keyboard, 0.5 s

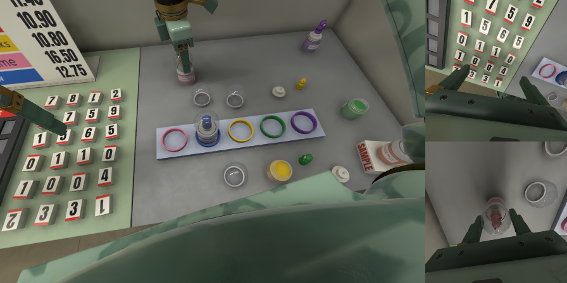R -86 322 397, 0 100 0, 36 0 -93, 57. L -315 229 108, 0 100 1, 96 0 29, 110. Base. Camera 1192, 0 92 40, 100 0 0

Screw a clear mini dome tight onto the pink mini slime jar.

R> a1 r42 s14 q20 x9
